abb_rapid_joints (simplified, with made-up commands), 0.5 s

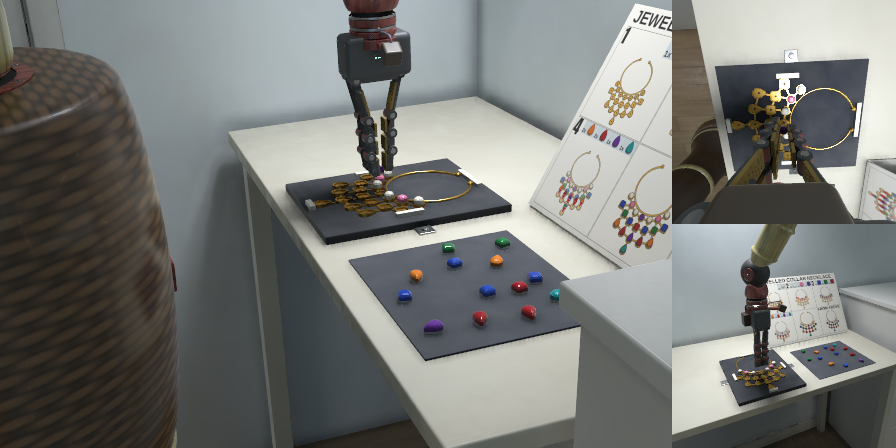R joints -31 50 29 67 0 33 -49, 605 349 848, 1 0 -100, 99 -16 1, 11. Torso joints 373. Camera 57 -674 1246, 39 83 -39, 89 -44 -6
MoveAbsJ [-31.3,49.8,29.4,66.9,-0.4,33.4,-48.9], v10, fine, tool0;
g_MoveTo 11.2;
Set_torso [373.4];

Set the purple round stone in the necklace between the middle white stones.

MoveAbsJ [-31.2,51.3,29.4,65.9,0.2,32.8,-49.6], v30, fine, tool0;
g_MoveTo 0.4;
